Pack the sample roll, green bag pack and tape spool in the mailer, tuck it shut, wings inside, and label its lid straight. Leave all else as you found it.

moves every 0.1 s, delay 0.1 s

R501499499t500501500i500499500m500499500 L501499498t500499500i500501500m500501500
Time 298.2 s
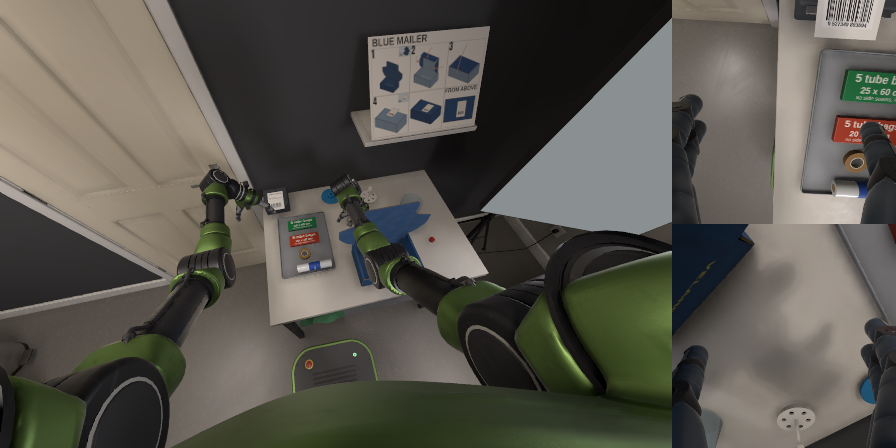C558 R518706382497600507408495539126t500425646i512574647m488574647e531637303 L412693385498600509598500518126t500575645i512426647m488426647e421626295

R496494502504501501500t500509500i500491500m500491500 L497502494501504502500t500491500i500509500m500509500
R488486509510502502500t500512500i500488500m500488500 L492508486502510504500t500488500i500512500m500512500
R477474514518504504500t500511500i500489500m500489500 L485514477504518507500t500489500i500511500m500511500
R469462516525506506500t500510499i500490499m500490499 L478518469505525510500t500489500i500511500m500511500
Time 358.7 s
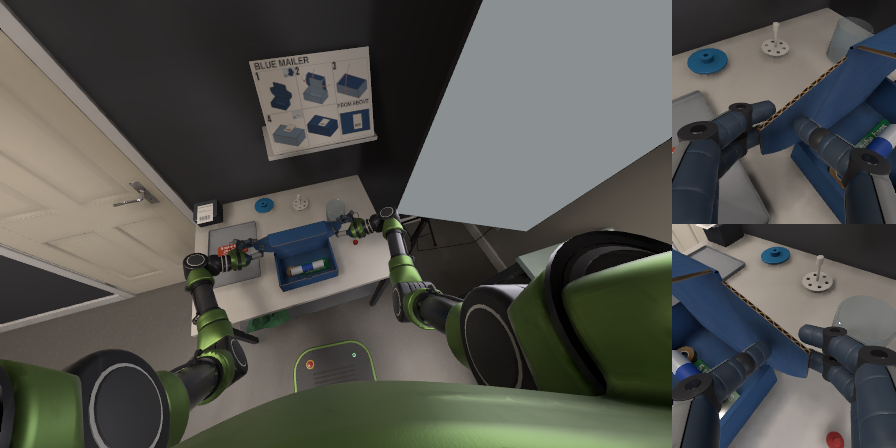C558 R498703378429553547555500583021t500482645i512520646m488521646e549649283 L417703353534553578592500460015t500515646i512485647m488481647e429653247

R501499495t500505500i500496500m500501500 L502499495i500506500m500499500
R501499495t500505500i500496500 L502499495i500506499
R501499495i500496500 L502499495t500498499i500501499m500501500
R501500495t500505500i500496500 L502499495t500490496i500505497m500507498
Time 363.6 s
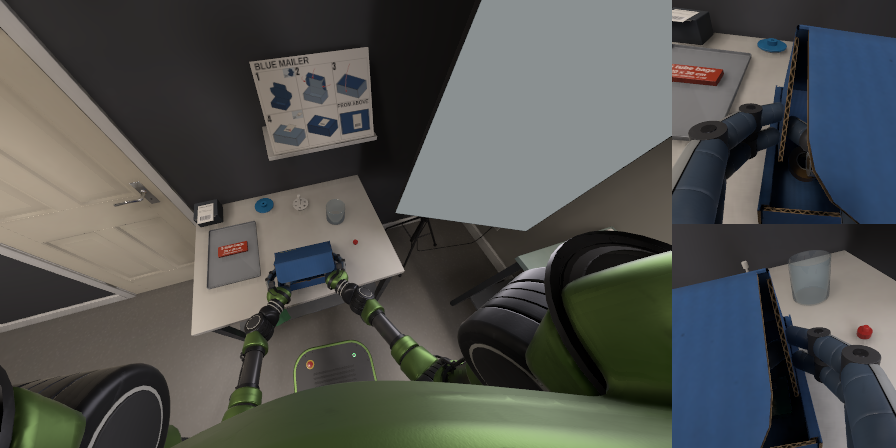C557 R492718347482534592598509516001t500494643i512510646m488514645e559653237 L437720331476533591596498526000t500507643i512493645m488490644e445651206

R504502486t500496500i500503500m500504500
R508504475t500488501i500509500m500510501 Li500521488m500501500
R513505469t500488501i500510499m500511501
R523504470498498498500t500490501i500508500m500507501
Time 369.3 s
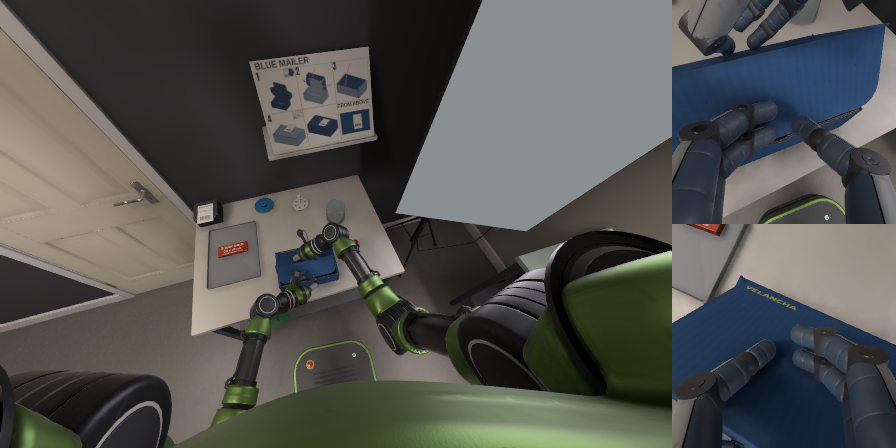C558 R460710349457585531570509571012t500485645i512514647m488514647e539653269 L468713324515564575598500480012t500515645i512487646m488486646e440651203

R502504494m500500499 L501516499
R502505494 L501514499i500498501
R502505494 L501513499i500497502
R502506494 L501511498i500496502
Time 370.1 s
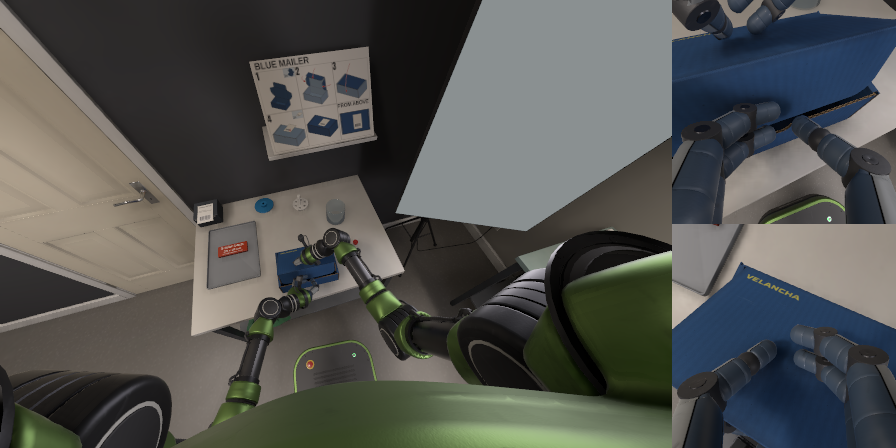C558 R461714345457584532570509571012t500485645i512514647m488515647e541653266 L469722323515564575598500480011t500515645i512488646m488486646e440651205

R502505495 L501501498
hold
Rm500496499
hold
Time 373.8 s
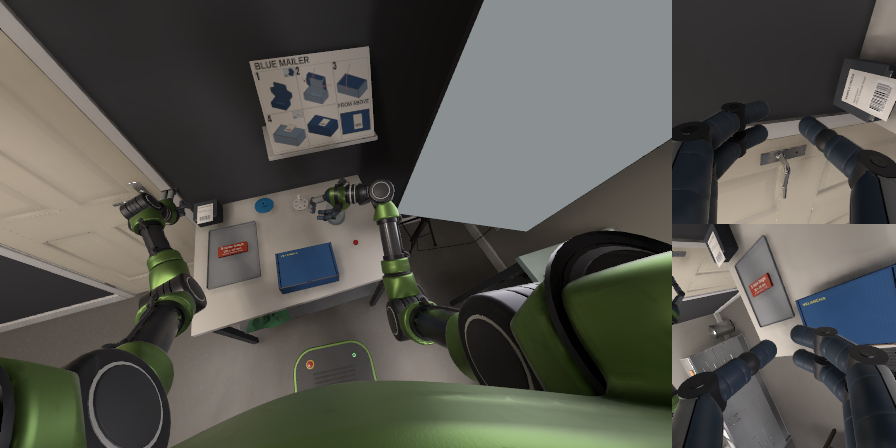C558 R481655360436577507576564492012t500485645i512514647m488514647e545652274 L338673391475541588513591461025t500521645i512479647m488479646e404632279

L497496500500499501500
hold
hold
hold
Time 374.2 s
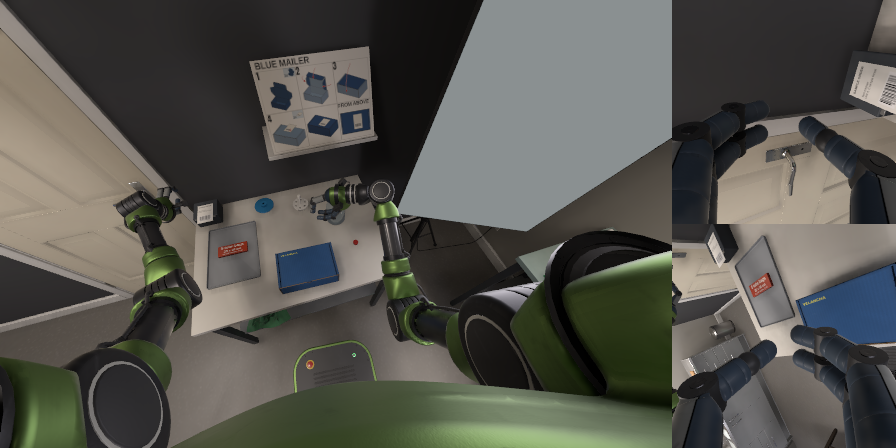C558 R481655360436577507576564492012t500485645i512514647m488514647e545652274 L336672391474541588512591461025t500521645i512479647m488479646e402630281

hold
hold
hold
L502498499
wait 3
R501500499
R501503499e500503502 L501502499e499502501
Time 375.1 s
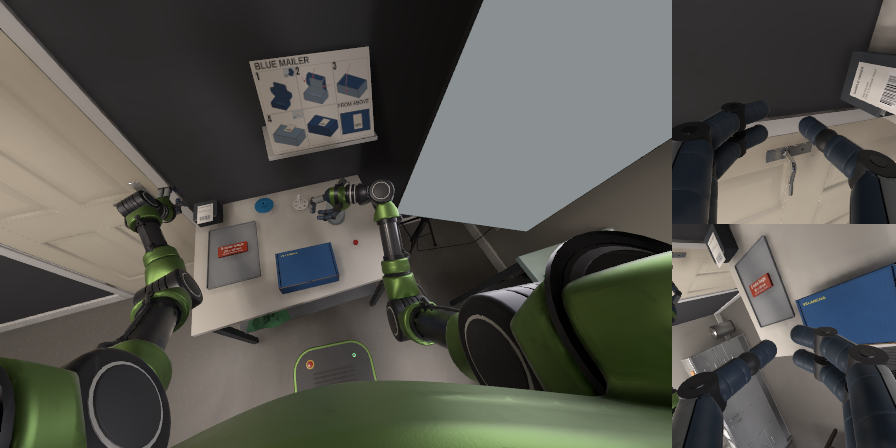C558 R481655360436577507576564492012t500485645i512514647m488514647e545652274 L336672392474541588512591461025t500521645i512479647m488479646e402630281

R501508499e500507502 L501507498e499507501
R501513499e500514502 L501513498e499513501
R501518499e500519502 L501518499e499518502
R501524499e500523502 L501523499e499522502
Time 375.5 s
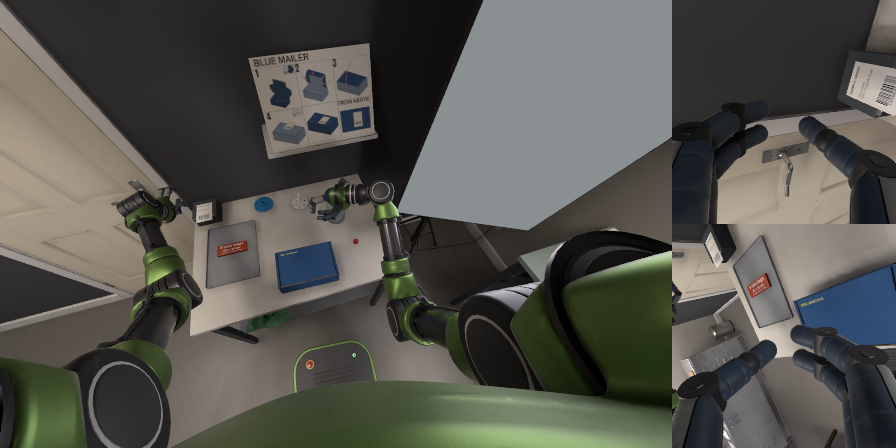C558 R481655360436577507576564492012t500485645i512514647m488514647e545652274 L336672391474541588512591461025t500521645i512479647m488479646e402630281

R501529499e500525501 L501528499e499523502
R501530499e500525500 L501529499e499524502
R502528499e500525501 L502527499e499524502
R502525499e500525502 L502524499e499524502
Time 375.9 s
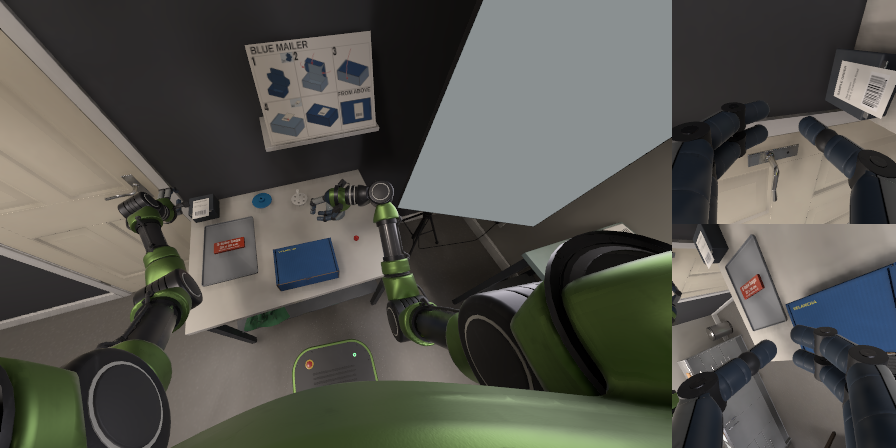C558 R481657360436577507576564492012t500485645i512514647m488514647e545651274 L336673391474540588512591461025t500521645i512479647m488479646e402629281

R501524499e500525502 L502524499e499524502
R501525499e500525502 L501524499e499524502
R501526499e500525502 L501525499e499524502
R501526499e500525502 L501525499e499524502
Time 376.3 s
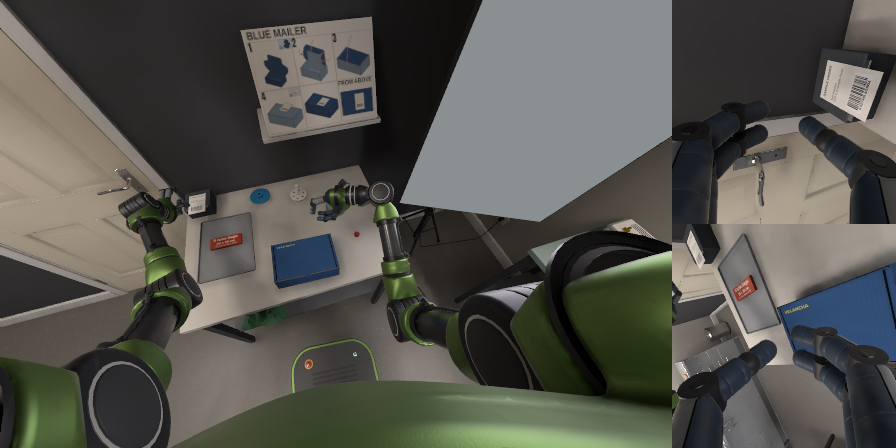C558 R481657360436577507576564492012t500485645i512514647m488514647e545651274 L336673392474541588512591461025t500521645i512479647m488479646e402629281

R501525499e500525502 L501524499e499524501
R501525499e500525502 L501524499e499524501
R501524499e500525502 L501523499e499524501
R501524499e500525502 L501524499e499524501
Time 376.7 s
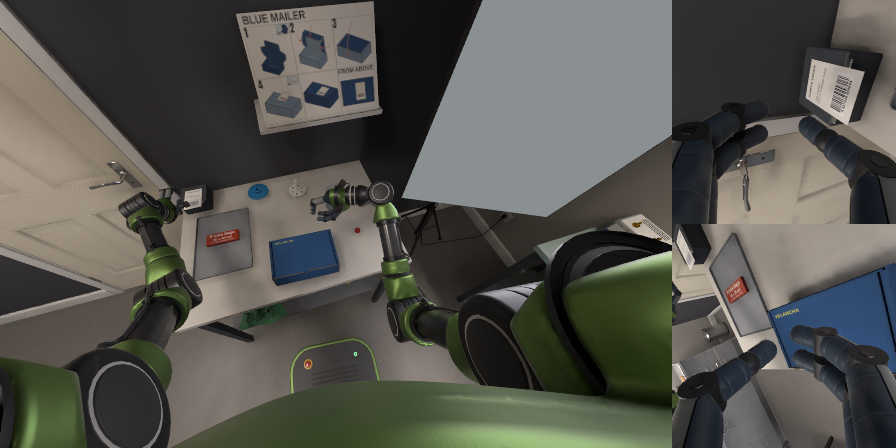C558 R481657360436577507576564492012t500485645i512514647m488514647e545651274 L336673392474541588512591461025t500521645i512479647m488479646e402629281

R501525499e500525502 L501524499e499524501
R501525499e500525502 L501525499e499524501
R501525499e500525502 L501524499e499524501
R501524499e500525502 L501523499e499524501
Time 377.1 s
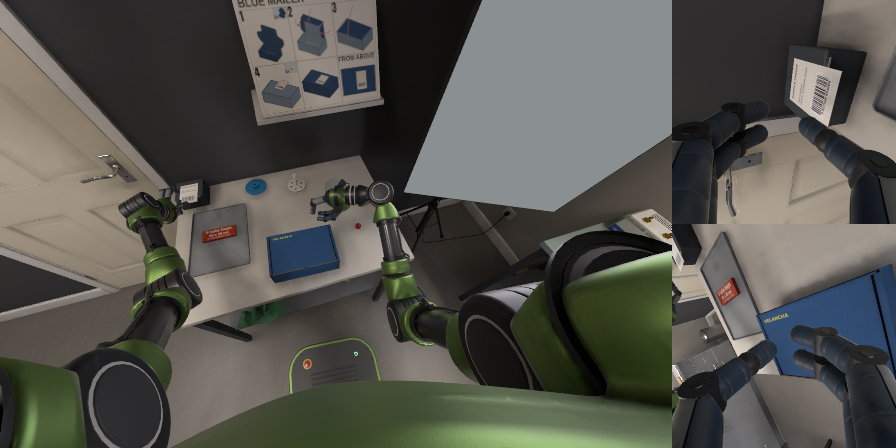C558 R481657360436577507576564492012t500485645i512514647m488514647e545651274 L336673392474541588512591461025t500521645i512479647m488479646e402629281

R501524499e500525502 L501523499e499524501
R501524499e500525502 L501523499e499524501
R501525499e500525502 L502525499e499524501
R501525499e500525502 L502524499e499524501
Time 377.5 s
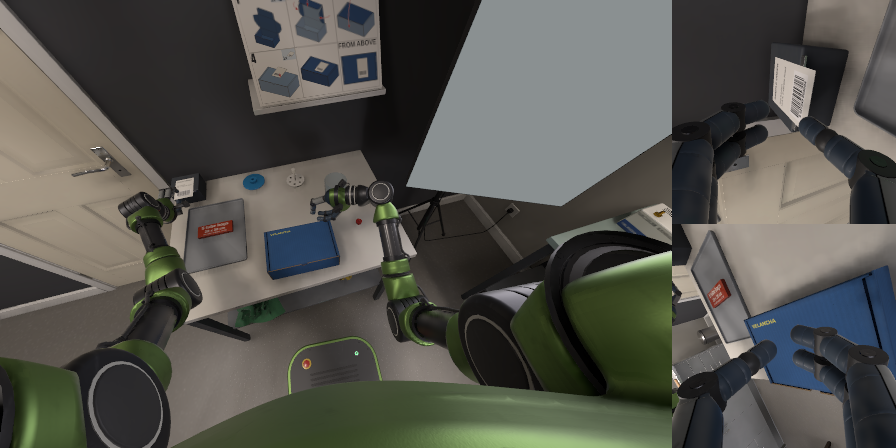C558 R481657360436577507576564492012t500485645i512514647m488514647e545651274 L336673392474541588512591461025t500521645i512479647m488479646e402629281

R501523499e500525502 L501523499e499524501
R501520499e500525503 L501519499e499524501
R501515499e500521504 L501514499e499521501
R501509499e500513503 L501508499e499513501
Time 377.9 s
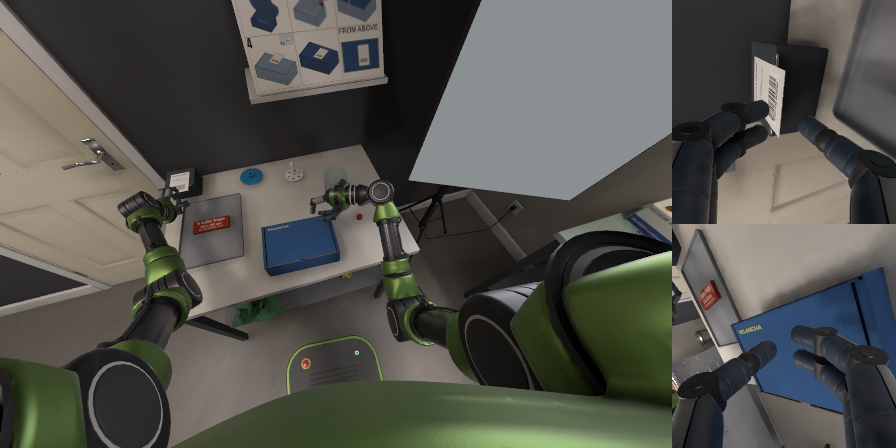C558 R481656360436577507576564492012t500485645i512514647m488514647e545651274 L336672392474541588512591461025t500521645i512479647m488479646e402629281

hold
hold
hold
L501500504
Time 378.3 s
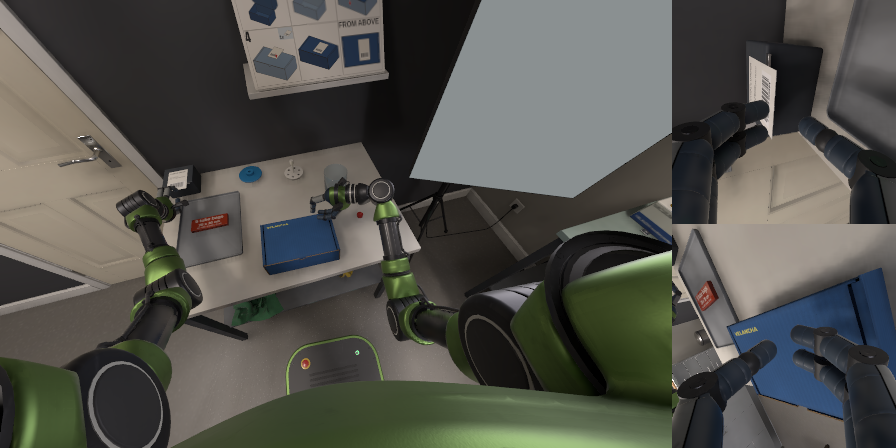C558 R481655360436577507576564492012t500485645i512514647m488514647e545652274 L336671392474541588512591461025t500521645i512479647m488479646e402630281

L501500509
L499500514
L498500516t500496500i500504500m500504500
L497499515t500495500i500505500m500505500
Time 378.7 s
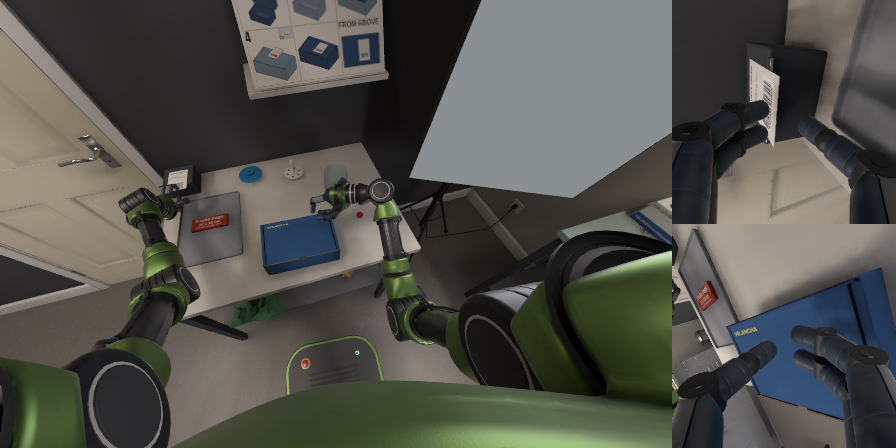C558 R481655360436577507576564492012t500485645i512514647m488514647e545652274 L336672395474541588512591461025t500521645i512479647m488479646e401628283

L498499511i500505500
L499498506t500495500i500505500m500505500
L500498502t500495500i500505500m500505500
Lt500495500i500505500m500505500
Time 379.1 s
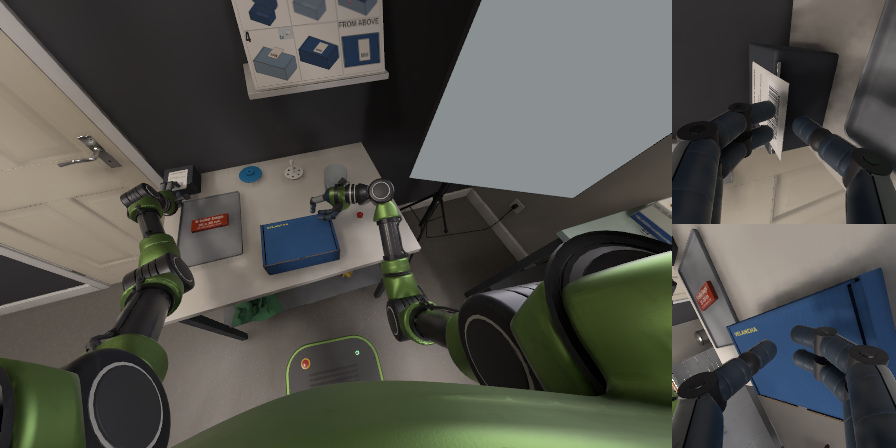C558 R481655360436577507576564492012t500485645i512514647m488514647e545652274 L335672399474540588512591461013t500515645i512485647m488485647e399622288

Lt500495500i500505500m500505500
Lt500495500i500505500m500505500
L501499499t500495500i500505500m500505500
Lt500495500i500505500m500505500
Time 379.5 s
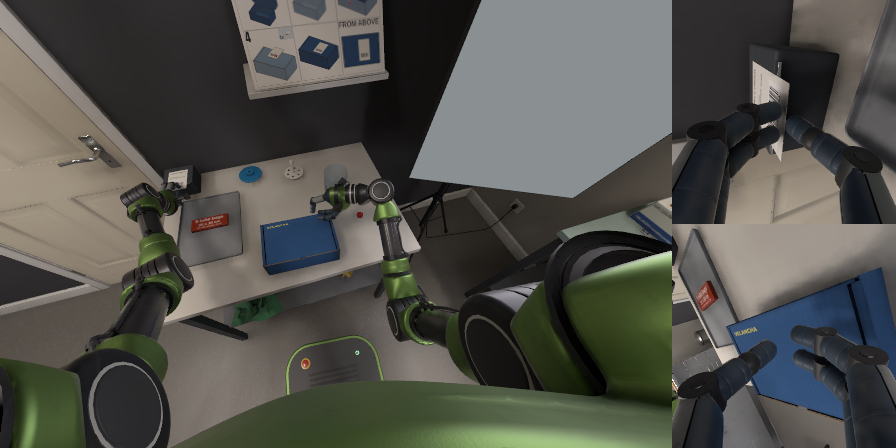C558 R481655360436577507576564492012t500485645i512514647m488514647e545652274 L335672399474541588512591461000t500509645i512491647m488491647e398622288

Lt500499500i500501500m500501500
Lt500496498i500503498m500503498
Lt500492496i500506497m500506497
R501497499 L501496499t500491495i500507496m500507496
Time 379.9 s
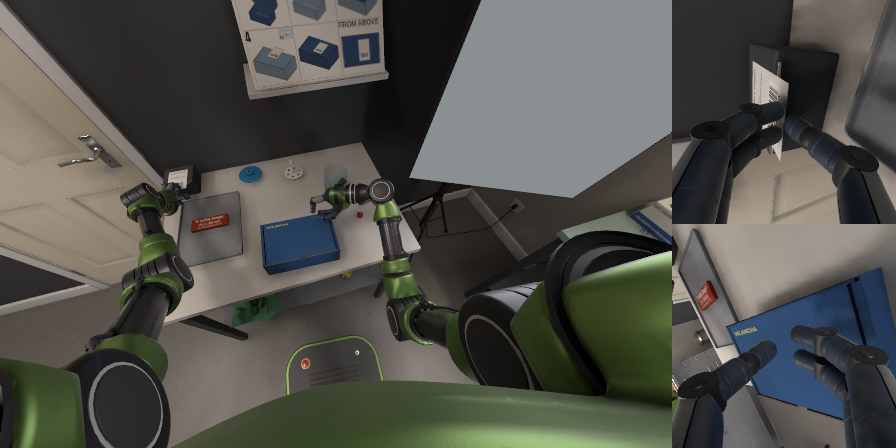C558 R481655360436577507576564492012t500485645i512514647m488514647e545652274 L334672399474541588512591461000t500508646i512492647m488492647e398622288

R501491499e500492502 L501491499m500507497e499490502
R501485499e500484502 L501485498t500491496i500508497m500507497e499482502
R501478499e500477501 L501478498e499474502
R501474499e500474502 L502472497e499473501
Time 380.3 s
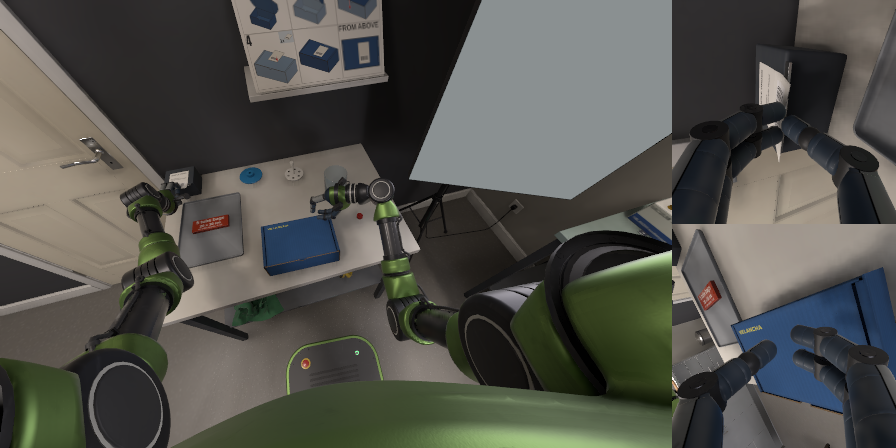C558 R481655360436577507576564492012t500485645i512514647m488514647e545653274 L334672399474540588512591461000t500507645i512493646m488493646e398623288

R501468499e500473503 L502467498e500473501
R501468499e499473504 L501467499t500493497e499472502
R501471499e500474503 L501471499e499472502
R501474499e500474502 L501473499e499472502
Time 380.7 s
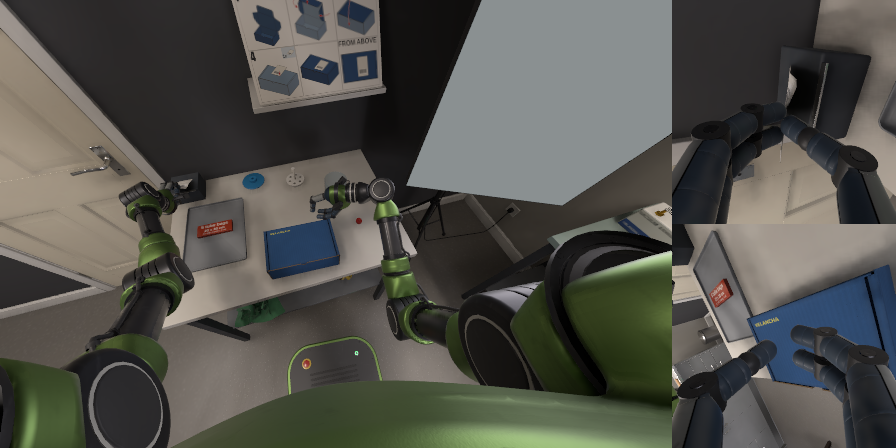C558 R481653360436577507576564492012t500485645i512514647m488514647e545652275 L334670399474541588512591461000t500506644i512493646m488493646e398622288

R501474499e500474502 L501473499e499472502
R501474499e500474502 L501472499e499472502
R502475499e500474502 L501473499e499472502
R502474499e500474502 L502473499e499472502
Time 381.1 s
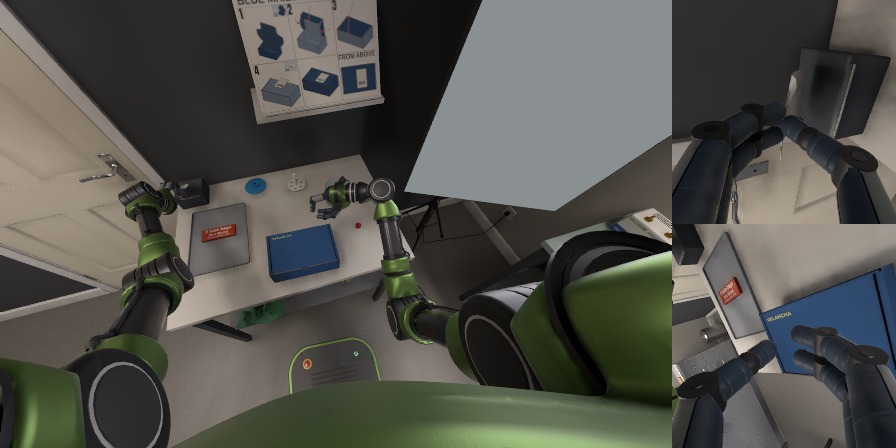C558 R481654360436577507576564492012t500485645i512514647m488514647e545652275 L334670399474541588512591461000t500506644i512493646m488493646e398622288

R501474499e500474502 L502473499e499472502
R501474499e500474502 L502473499e499472502
R501474499e500474502 L501474498e499472502
R501473499e500474502 L501473498e499472502
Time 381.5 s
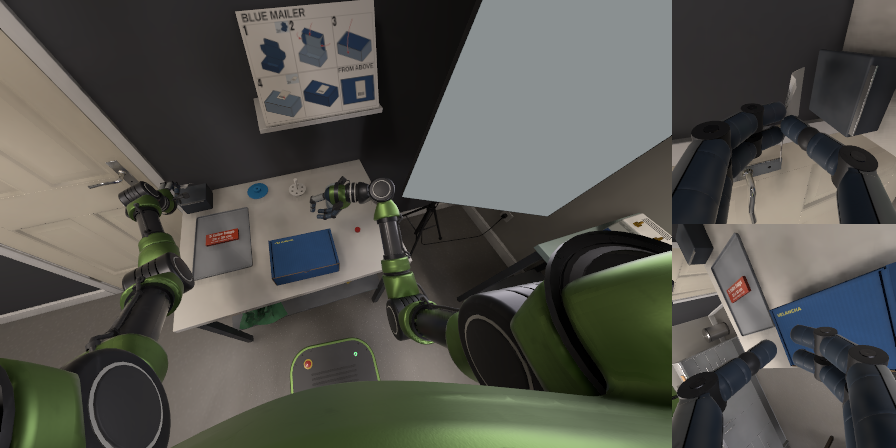C558 R481654360436577507576564492012t500485645i512514647m488514647e545653275 L335670399474541588512591461000t500506644i512493646m488493646e399623288

R501474499e500474502 L501474498e499472502
R501474499e500474502 L501473499e499472502
R501475499e500474502 L501473499e499472502
R501474499e500474502 L501473499e499472502
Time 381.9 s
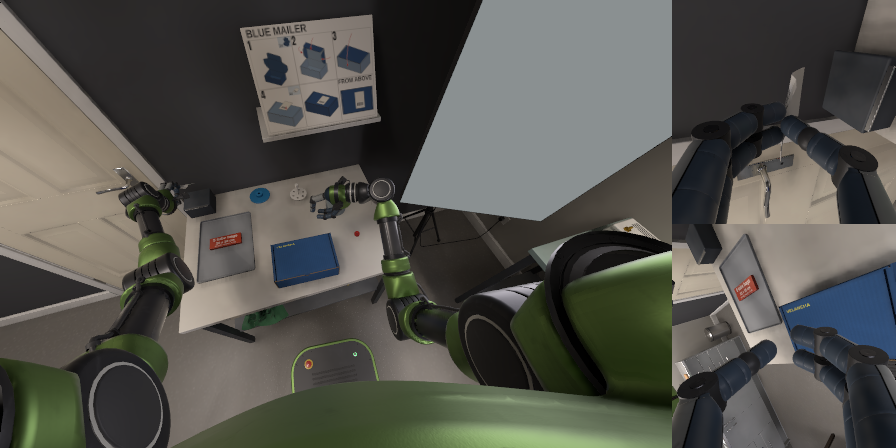C558 R481654360436577507576564492012t500485645i512514647m488514647e545652275 L334670399474541588512591461000t500506644i512493646m488493646e399622288

R501476499e500474501 L502475499e499471502
R501481499e500475500 L502480499e498471503
R501488499e500482500 L502486499e498478503
hold
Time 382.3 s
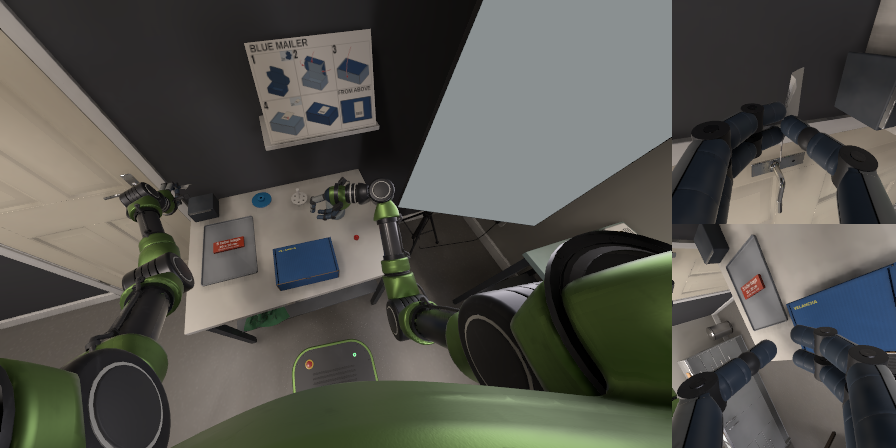C558 R481655360436577507576564492012t500485645i512514647m488514647e545653274 L335672399474541588512591461000t500506644i512493646m488493646e398623288

R501497499
hold
hold
hold
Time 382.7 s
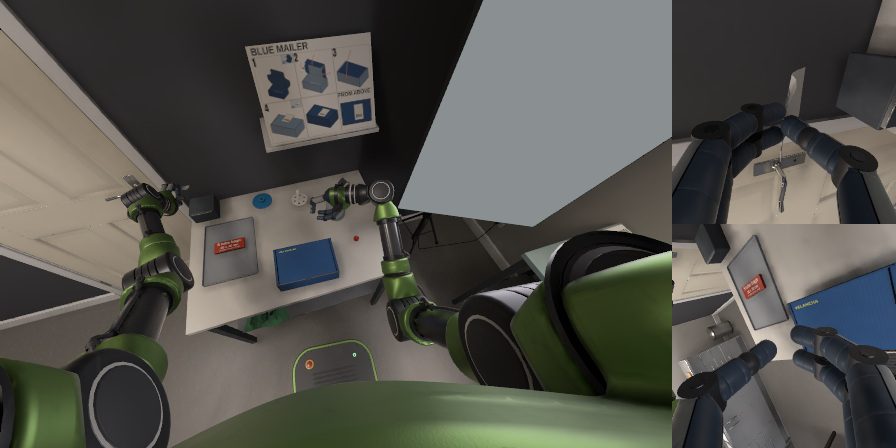C558 R481655360436577507576564492012t500485645i512514647m488514647e545652274 L335672399474541588512591461000t500506644i512493646m488493646e398622288

R502512499 L511500494500501500500
R502528499500499501500 L522502488
R502546499 L539506481
R501557500 L550507477
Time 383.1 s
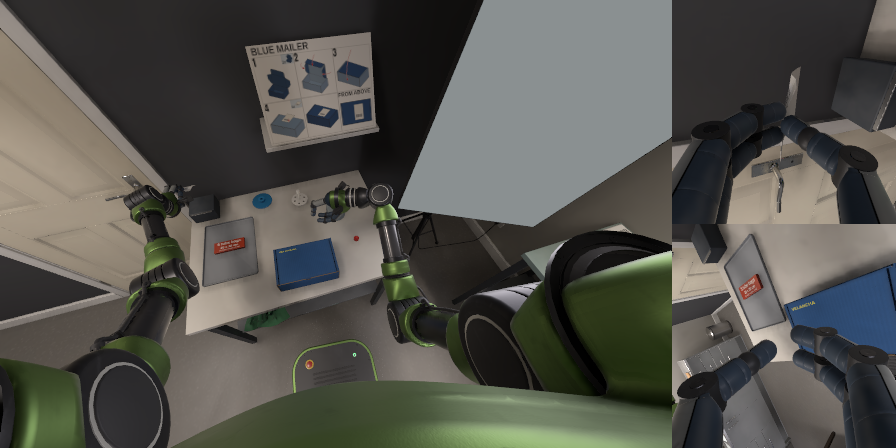C558 R481661360436576506576564492012t500485645i512514647m488514647e546652273 L339673397474541588512591461000t500506644i512493646m488493646e401625286

R502564500 L557508474499501500500
R502566499 L558509473
R502566497 L558509472
R501564497 L559510472
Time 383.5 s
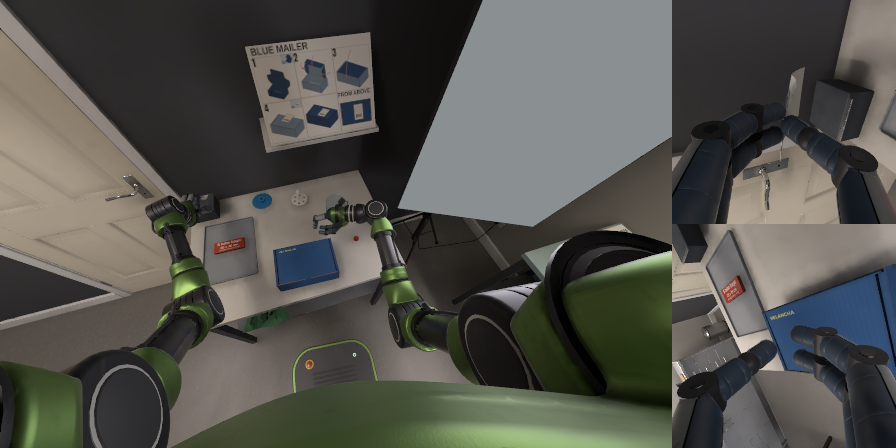C558 R481684361435576506576565492012t500485645i512514647m488514647e546653271 L358676388475542587511591460000t500506644i512493646m488493646e413639274

R501557497 L558510472499501500500
R501546498 L558510473
R501528498 L558510473
L558510473
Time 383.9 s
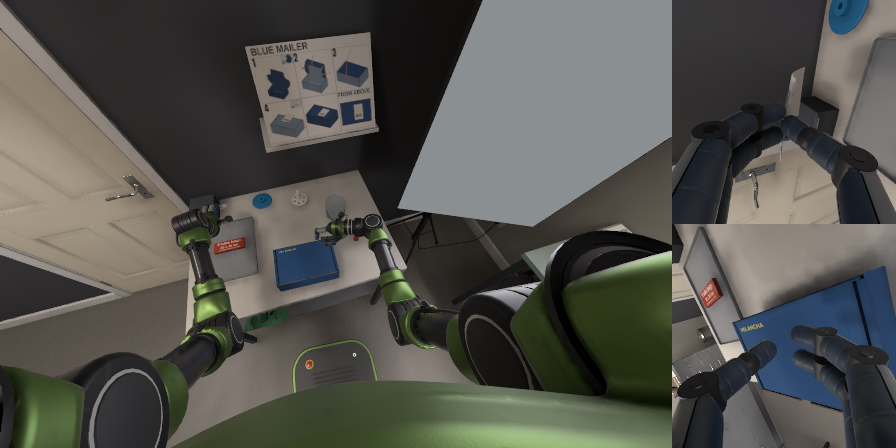C558 R481705360435576506576565492012t500485645i512514647m488514647e545652272 L381681378476543587511590458000t500506644i512493646m488493646e428650258

L558510473500501500500
R500499499 L558510472499501500500
L558510472
L558510472499501499500
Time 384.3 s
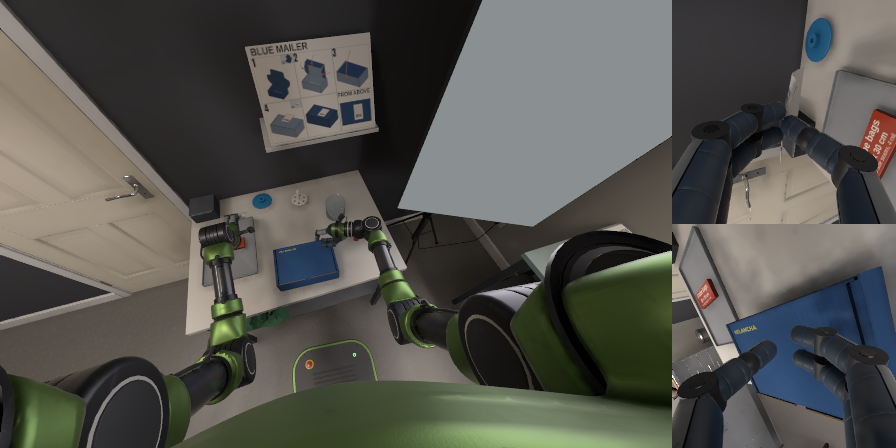C558 R481705360435576506576565492012t500485645i512514647m488514647e545652273 L399684369476544587511590458000t500506644i512493646m488493646e435653248

L558510473t500494497i500508496
L557510473
L557510473500501500500
L557510473499501500500
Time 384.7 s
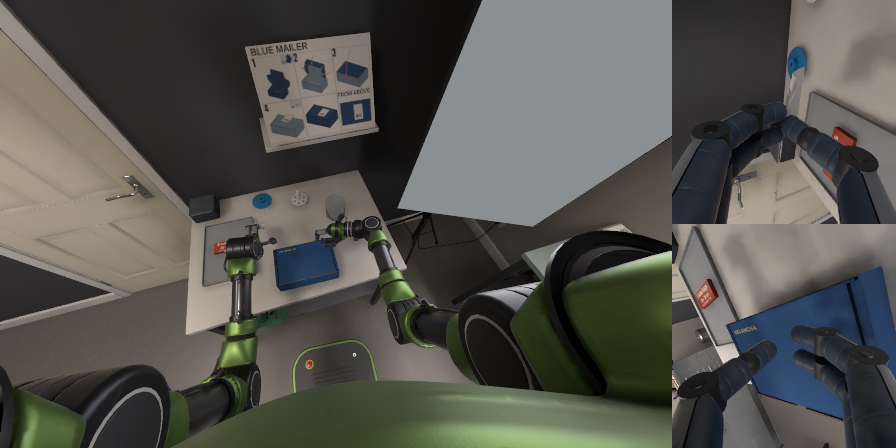C558 R481705360435576506576565492012t500485645i512514647m488514647e545652273 L422688359477545586511589457000t500506644i512494646m488493646e440655232

L558510472
L558510472499502499500
L557511472
L557510473
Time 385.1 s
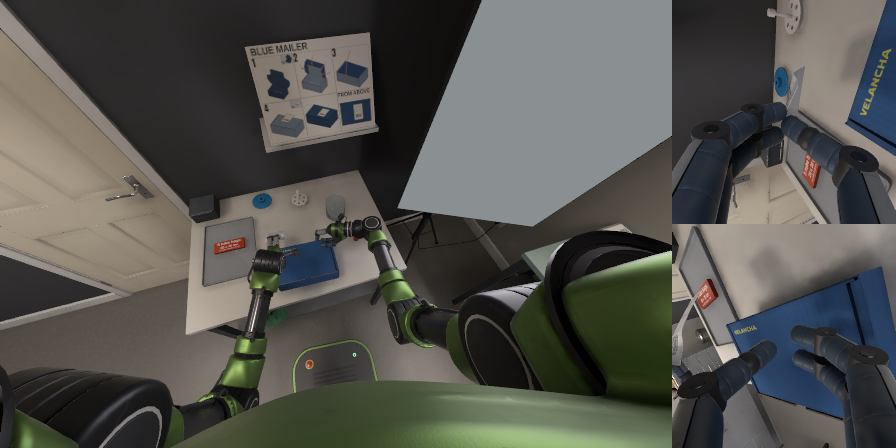C558 R481705360435576506576565492012t500485645i512514647m488514647e545652273 L440692351478546586511589456000t500506644i512494646m488493646e440655226

L557510473499501500500
L555512473
L542517477498501499500
L528523481497501499500
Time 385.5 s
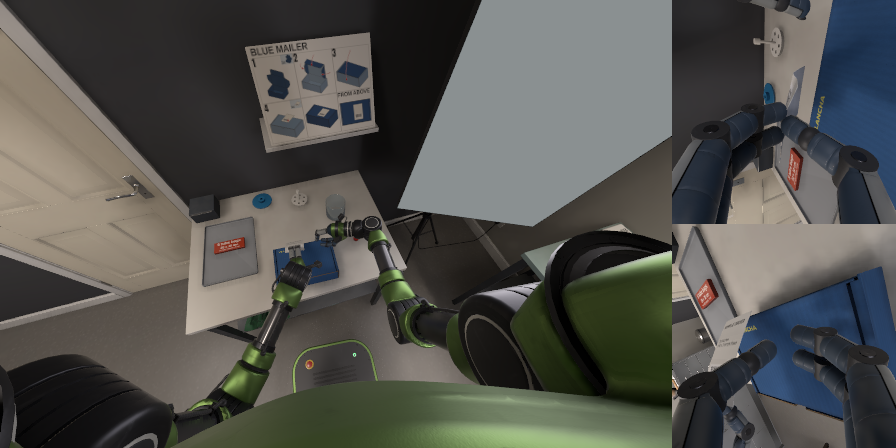C558 R481705361435576506576565492012t500485645i512514647m488514647e545652273 L460696341478547586510589455000t500506644i512494646m488493646e437654222

L514527485496501498500
L507527487496501498500
L503525489496500499500
L502522490496500499500
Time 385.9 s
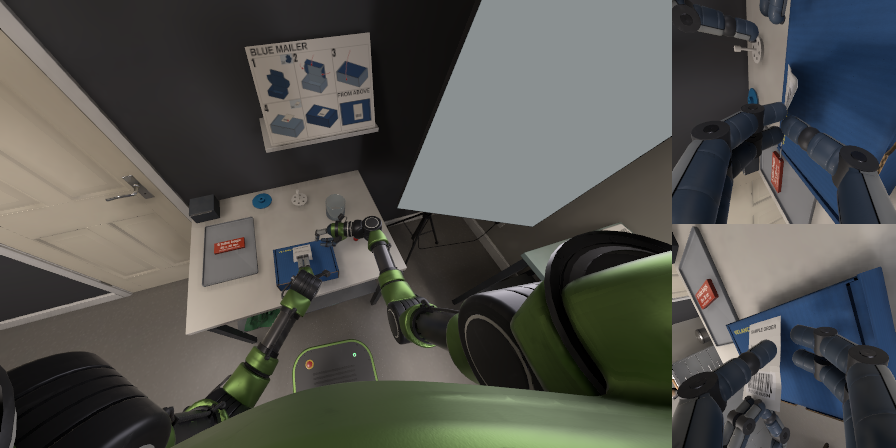C558 R481705360435576506576565492012t500485645i512514647m488514647e545652273 L466705336479551584512586451000t500506644i512494646m488493646e436654222

L502518491
L501513493497500499500
L501507495
hold
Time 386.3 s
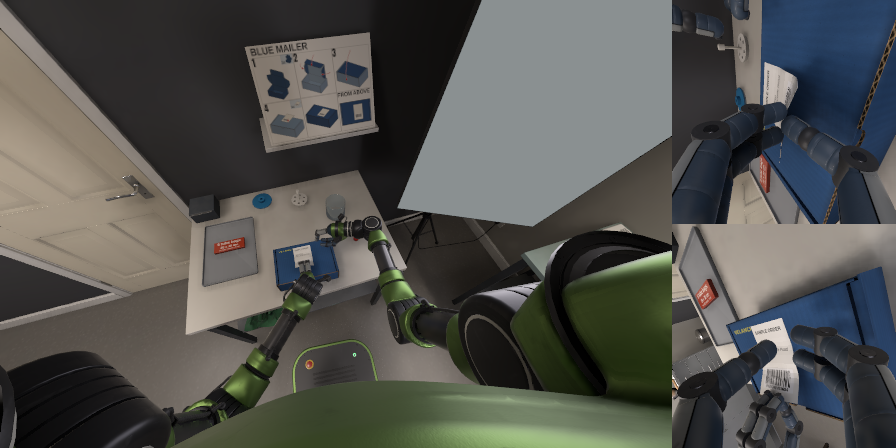C558 R481705361435576506576565492012t500485645i512514647m488514647e545652273 L466712334480554582513584448000t500506644i512494646m488493646e435654222

hold
hold
hold
hold
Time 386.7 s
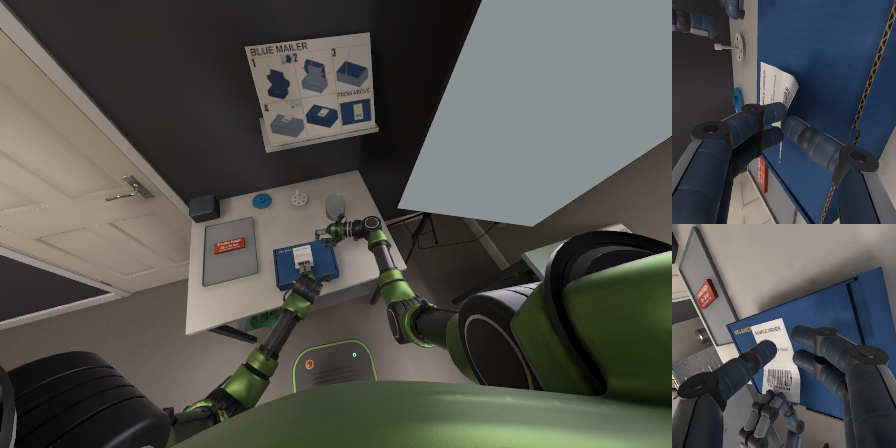C558 R481705360435576506576565492012t500485645i512514647m488514647e545652273 L466712333480554581513584447000t500506644i512494646m488493646e436654222

hold
R500499498 L499500498
hold
hold
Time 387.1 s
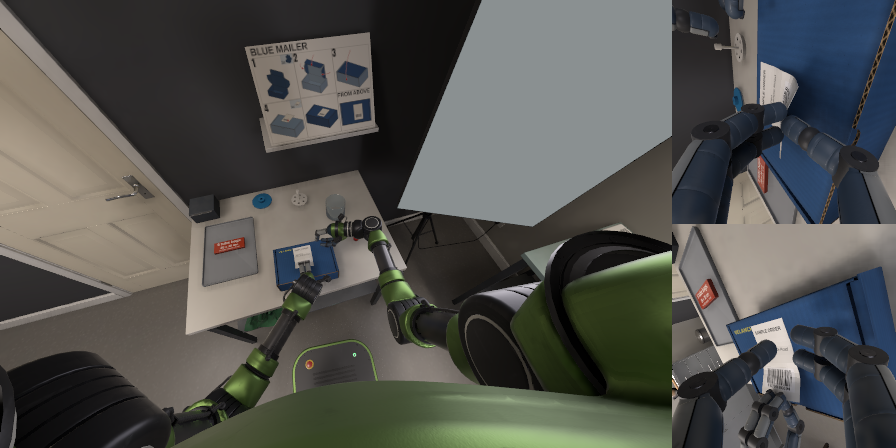C558 R481705360435576506576565492012t500485645i512514647m488514647e545652273 L466712333480554581513584447000t500506644i512494646m488493646e435654221

hold
R491501497
R481503496
R468505493501500499500
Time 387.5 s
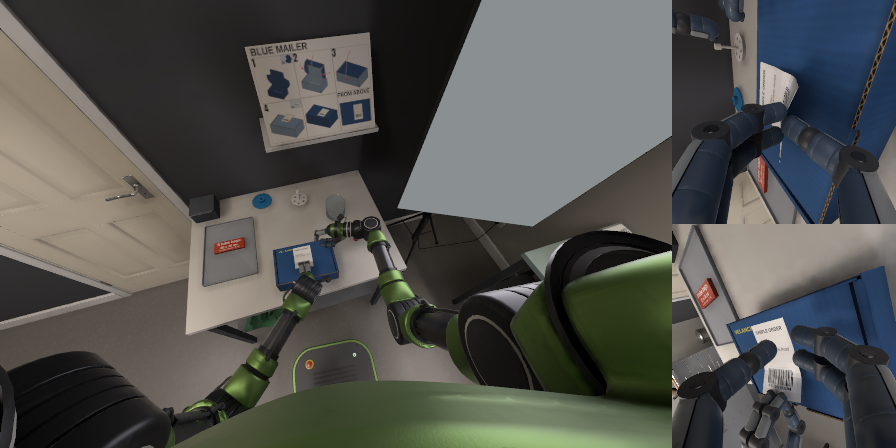C558 R478706360435576506576565492012t500485645i512514647m488514647e544652273 L466712333480554581513584447000t500506644i512494646m488493646e435654221

R459508491
R456511490
R459513490500501500500
R471516492
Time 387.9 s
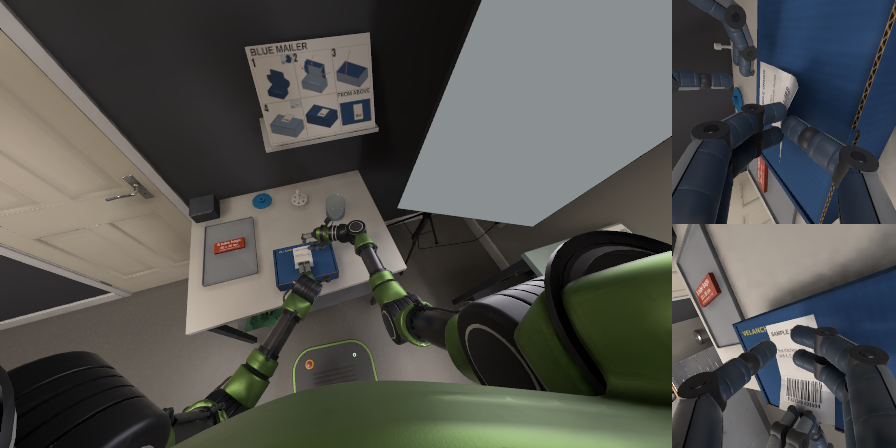C558 R465709357436577507576564493012t500485645i512514647m488514647e542652274 L466712333480554581513584447000t500506644i512494646m488493646e435654221

R483517495
R492515497
R496512498 L500499500t500495498i500505498m500506498
L498499504496500499500t500498499i500502499m500502499
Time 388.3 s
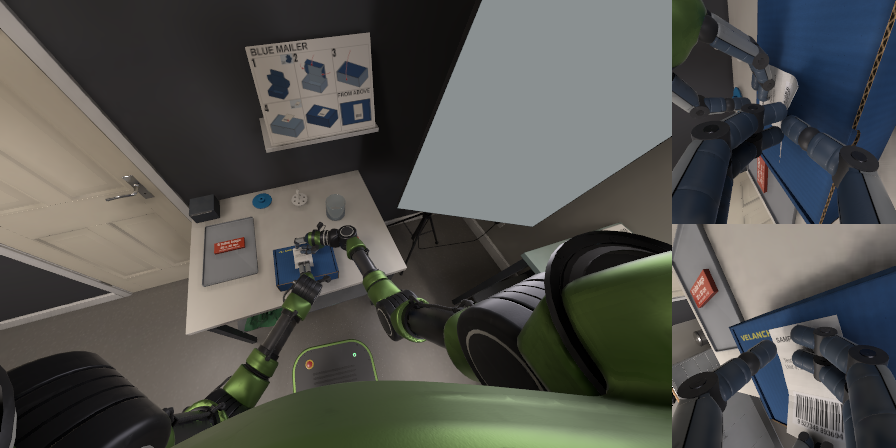C558 R459714356436577507576564492011t500485645i512513646m488513646e539651276 L466712333480554581513584447000t500506644i512494646m488493646e436654221

L496498509492500498500t500501500i500499500m500499500
Ri500503501 L495498510487500496500t500502500i500498500m500497500
Rm500504501 L496499507484500496500t500504500i500496500m500496500
Ri500504501 L497501504483500496500t500506501i500496500m500496500
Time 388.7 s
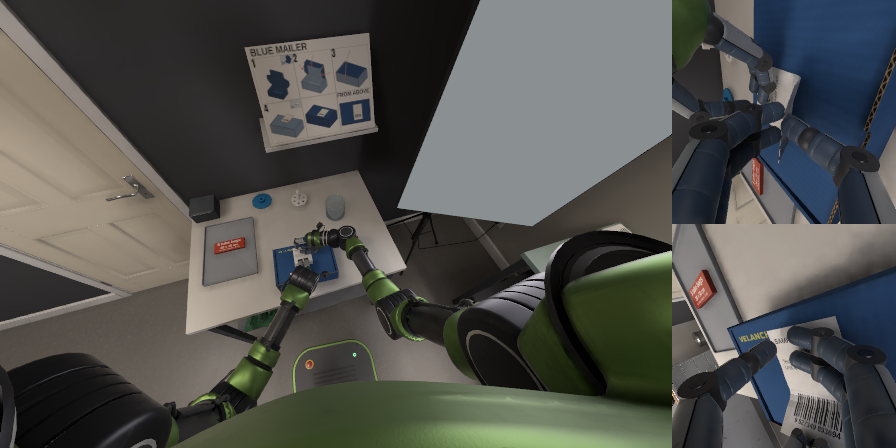C557 R458715357436577507576564492009t500485645i512511646m488511646e538651278 L465712336482563575515577439000t500506643i512492646m488491646e437655226

Ri500505502 L498502503483500496500t500514502i500491500m500492500
Ri500506502m500505502 L498503503483500496500t500517503
Rm500506502 L499503502483500496500t500517503
Ri500507502m500506502 L499503501485500496500t500513502
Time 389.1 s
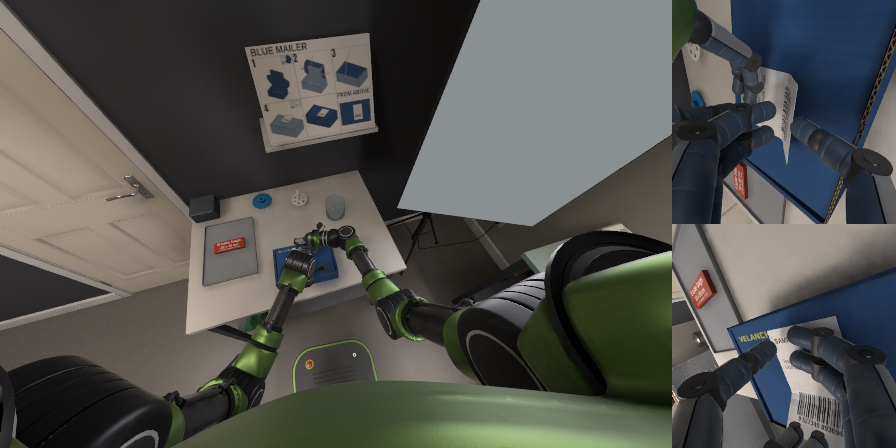C557 R458715357437577508577564492009t500485645i512511646m488512646e538651278 L465713336485578561518562424016t500517644i512484646m488484646e441655234

Rm500506502 L499502500487499497500t500508501
Ri500507502m500507502 L500501497492500498500t500504501
Ri500508502 L501499495t500501501
L501499492500500500500t500499501
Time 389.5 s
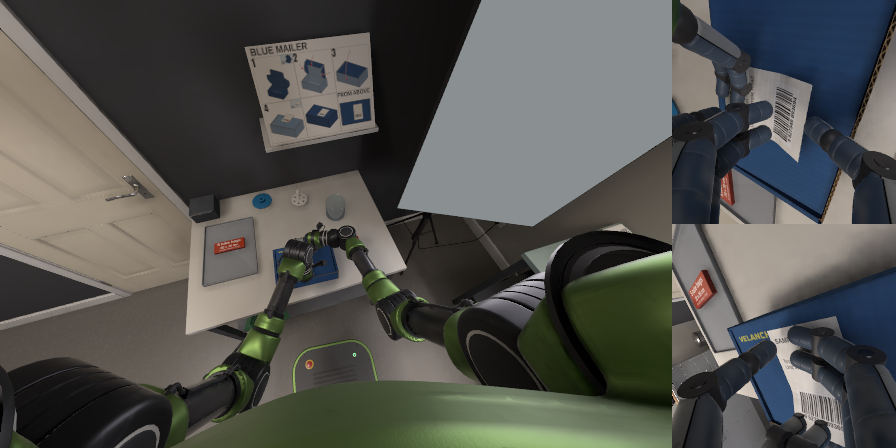C558 R458715356437577507577564492009t500485645i512512646m488512646e538651276 L465714336488586549521551416026t500526646i512482646m488483646e443654240

Rm500508502 L502498489503500501500t500497500
Ri500509503 L502496489506500502500t500494499
L503495489507500502500
Rm500508502 L502496492505500501500t500496499
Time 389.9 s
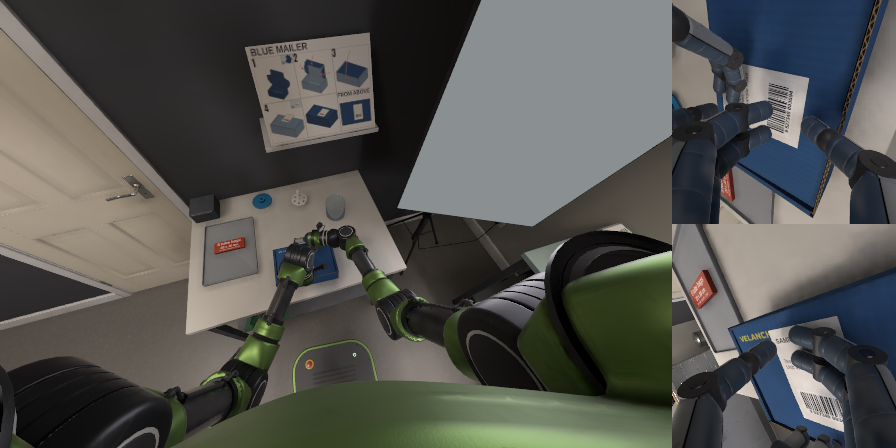C557 R458715357436577508576564492010t500485645i512513646m488513646e538651277 L466712332486583554520555419022t500521646i512482646m488483646e442655235

Ri500509503
L500499499t500499500
Ri500509503m500508502
hold
Ri500510503
Rm500509502
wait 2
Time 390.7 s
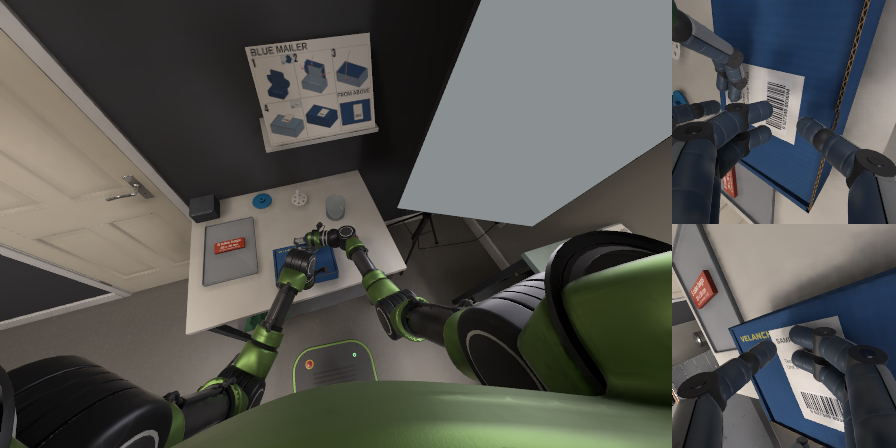C557 R458715357436577508576564492011t500485645i512513646m488513646e538651277 L466712332486582555520557420020t500519645i512482646m488483646e441655234

Ri500510503m500509503 L499500500
Ri500511503
L500500500
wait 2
L498494495503500501500
Ri500511503 L495487490505500501500t500504500i500495500m500495500
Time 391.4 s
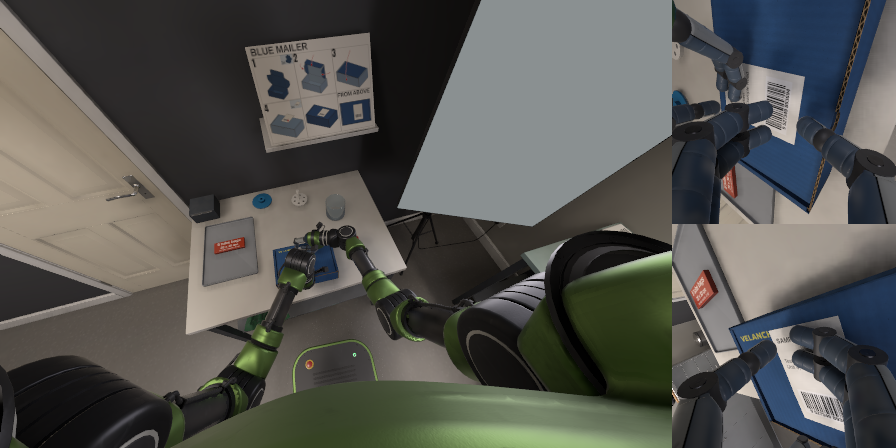C557 R458714357436577508576564492011t500485645i512513646m488514646e538651277 L466712332486582555520557420020t500519645i512482646m488483646e441655234

R501505494 L490478482508500502500t500513500i500487500m500486500
R501504490m500509503 L484472477511500502500t500514500i500485500m500485500
R503504483i500512503 L475470475512500503500
R505504477 L467471475512499503500
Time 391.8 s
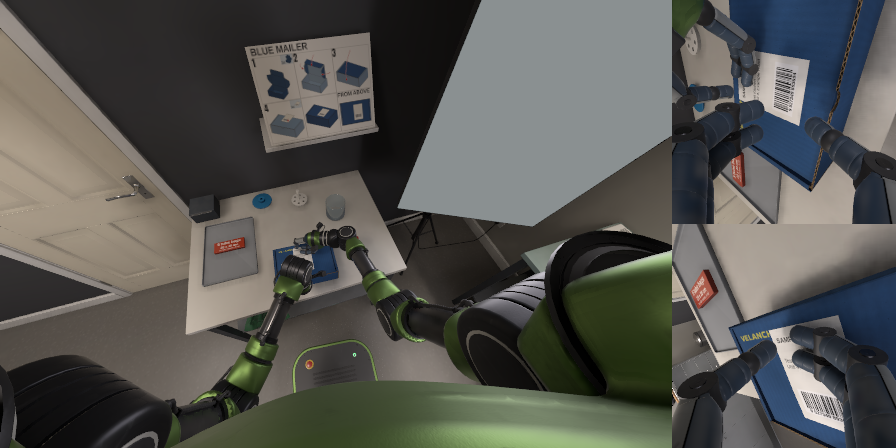C558 R458714356436577508576564492011t500485645i512514647m488514647e539651276 L463706327485577562518564425039t500529646i512473646m488473646e438655224

R506505473 L461474476511499503500
R506505473 L458476476511500503500
R506505473i500510503 L457477477510500503500
R507505474 L458477478510500503500
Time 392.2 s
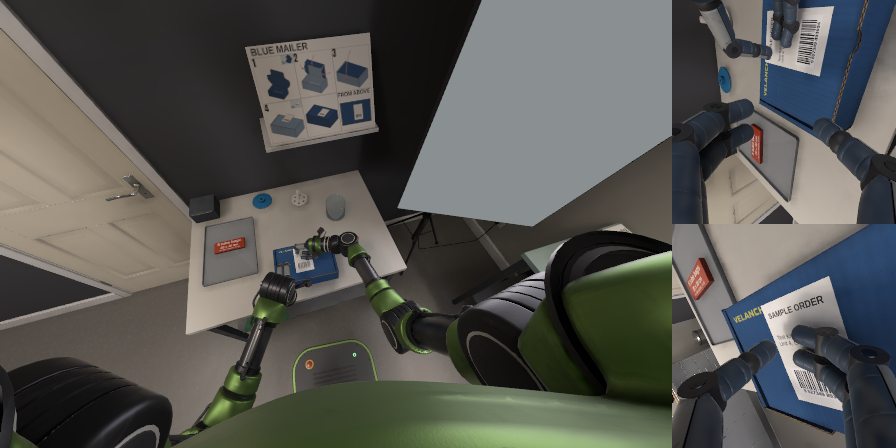C557 R460714349436577508576564492012t500485645i512515647m488514647e542653269 L450696319482567572516574435050t500534646i512467646m488467646e434651207

R507505474m500508502 L464481482509499503500
R507505475 L473485486507499502500
R506505478i500509503 L484491491
R505505482m500507502 L493496496502500501500
